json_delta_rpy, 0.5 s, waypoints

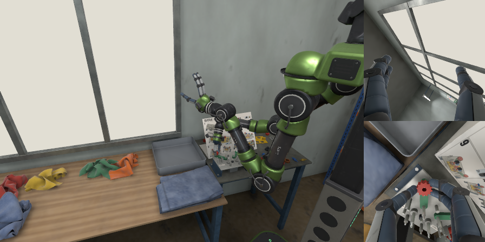R 572 74 106, 0 -1 -100, 53 -85 1, 22, tips 0 -22 145, 12 17 147, -12 17 147. L 561 326 630, 77 16 62, 60 13 -79, 126, tips 0 75 145, 12 -74 147, -12 -74 147. Base. Camera -204 917 924, 73 -52 -45, -58 -81 -1

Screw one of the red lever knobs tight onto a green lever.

{"right": {"position": {"x": -1.4, "y": 0.2, "z": 1.2}, "rotation": {"roll": 0.3, "pitch": 0.2, "yaw": -71.1}, "grip": 0.06, "thumb": {"thumb_x": 0.0, "thumb_y": 14.9, "thumb_z": -5.0}, "index": {"index_x": 0.0, "index_y": -12.3, "index_z": -4.1}, "middle": {"middle_x": 0.0, "middle_y": -12.5, "middle_z": -4.1}}, "left": {"position": {"x": -0.8, "y": -0.3, "z": 0.4}, "rotation": {"roll": 0.1, "pitch": -0.1, "yaw": 0.0}, "index": {"index_x": 0.0, "index_y": -0.1, "index_z": 0.0}, "middle": {"middle_x": 0.0, "middle_y": -0.1, "middle_z": 0.0}}, "base": {"forward": -0.1, "left": 0.0, "turn_left": 0.0}}
